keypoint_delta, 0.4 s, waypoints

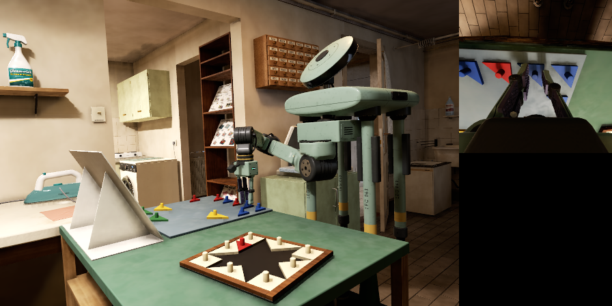R 57 254 1177, 0 100 0, 64 -1 -77, 24. Base. Camera 294, 0 6 100, 100 5 0

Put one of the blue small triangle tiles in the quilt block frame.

R500504500500499500500499500 B500500500
